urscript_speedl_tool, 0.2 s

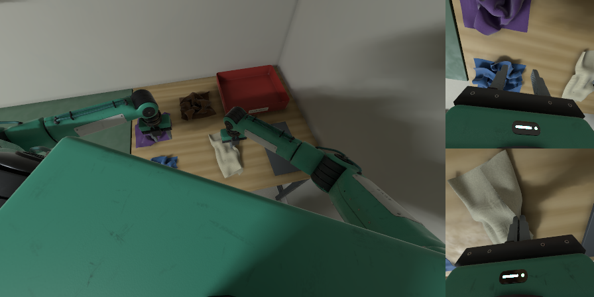R 49 748 413, 0 100 0, 98 0 20, 2. L -258 648 396, -1 100 0, 98 1 20, 50. Base. Head 18 62. Camera 779, 0 88 47, 100 0 0

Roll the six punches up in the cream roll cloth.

speedl(in_tool([0.000, 0.000, 0.000, 0.00, 0.00, 0.00]), a=5) # right
rq_move(255) # right
speedl(in_tool([0.000, 0.000, 0.000, 0.00, 0.00, 0.00]), a=5) # left
rq_move(139) # left
set_base([0.000, 0.000, 0.00])
set_head([0.00, 0.00])
